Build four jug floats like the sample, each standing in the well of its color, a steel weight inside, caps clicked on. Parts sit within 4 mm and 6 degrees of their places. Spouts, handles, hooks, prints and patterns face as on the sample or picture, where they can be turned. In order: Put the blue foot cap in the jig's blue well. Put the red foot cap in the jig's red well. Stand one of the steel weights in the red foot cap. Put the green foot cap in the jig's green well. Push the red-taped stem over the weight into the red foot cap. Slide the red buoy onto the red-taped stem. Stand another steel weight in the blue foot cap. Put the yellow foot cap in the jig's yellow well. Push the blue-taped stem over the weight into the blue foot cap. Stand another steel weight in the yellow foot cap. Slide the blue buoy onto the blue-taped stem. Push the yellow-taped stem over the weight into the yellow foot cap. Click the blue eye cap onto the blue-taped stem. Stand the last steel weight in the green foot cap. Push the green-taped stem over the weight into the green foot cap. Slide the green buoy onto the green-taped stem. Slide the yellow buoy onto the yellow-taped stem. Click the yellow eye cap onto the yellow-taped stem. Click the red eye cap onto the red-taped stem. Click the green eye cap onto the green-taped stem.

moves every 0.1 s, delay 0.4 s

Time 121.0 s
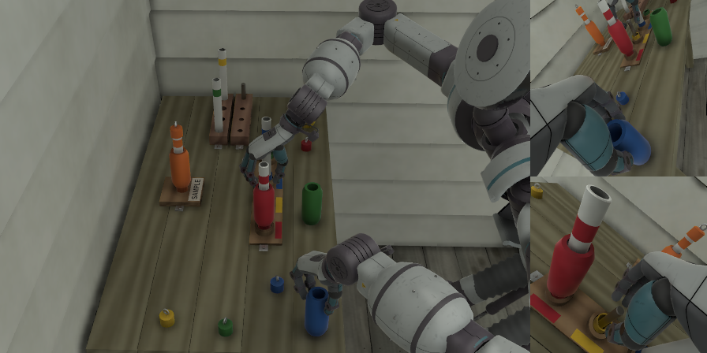C537 R496783625499600500401499488042t522527653i533589655m509589655e584710725 L524782511500600500560500420048t521478653i533410655m509410654e611727401

R499447517e516487507 L493474547500497500500
R499449525 L493475550500497500500
R500458535 L493475550500497500500
R500467543 L494475550500497500500
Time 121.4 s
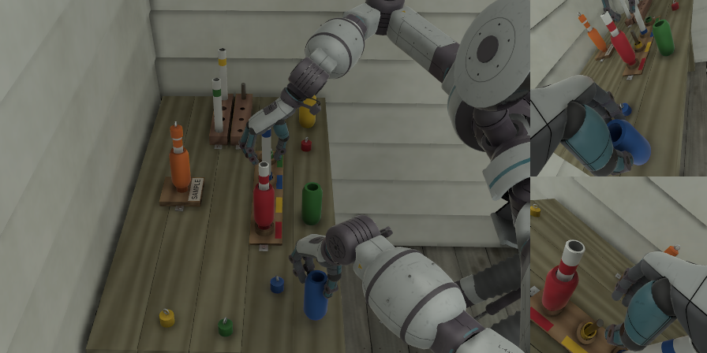C537 R496762627499600500401499488044t522526653i533590655m509590655e587702726 L523774519500600500561500421048t521478653i533410655m509410654e604727403

R499480551 L494476551500497500500e444496532
R498490556e533516517 L494477551500497500500
R496498558 L494476551500496500500t500486498
R494501558 L496477551500496501500
